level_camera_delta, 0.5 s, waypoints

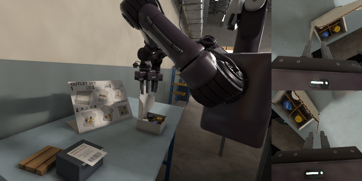R 142 165 964, 2 100 -1, -55 2 84, 20. L 64 145 775, 9 99 11, 83 -13 53, 26. Base. Camera 391, 1 18 98, 100 -8 0

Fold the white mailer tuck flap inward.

R485510525500441503500 L486460505521444474499 B500500500
